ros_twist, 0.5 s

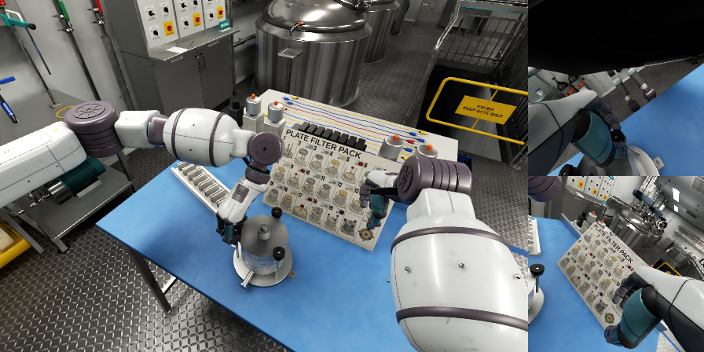R 757 -511 251, 0 -1 -100, 94 35 0, 47, tips 22 24 153, 30 91 154, 6 92 155. L 595 -205 159, 1 0 -100, 100 -8 1, 21, tips 26 -36 153, 29 -80 154, 5 -74 153. Base. Camera 243 -471 773, 65 34 -68, 48 -88 2

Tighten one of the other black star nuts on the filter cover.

right_twist: {linear: {x: 0.000, y: 0.000, z: 0.000}, angular: {x: 0.00, y: 0.00, z: 0.00}}
right_gripper: {position: 0.047}
right_thumb: {thumb_x: 0.000, thumb_y: 0.000, thumb_z: 0.000}
right_index: {index_x: 0.000, index_y: 0.000, index_z: 0.000}
right_middle: {middle_x: 0.000, middle_y: 0.000, middle_z: 0.000}
left_twist: {linear: {x: 0.003, y: 0.001, z: -0.002}, angular: {x: 0.00, y: 0.00, z: -0.03}}
left_gripper: {position: 0.006}
left_thumb: {thumb_x: -0.004, thumb_y: 0.002, thumb_z: 0.000}
left_index: {index_x: 0.000, index_y: 0.000, index_z: 0.000}
left_middle: {middle_x: 0.000, middle_y: 0.000, middle_z: 0.000}
cmd_vel: {linear: {x: 0.000, y: 0.000}, angular: {z: 0.000}}
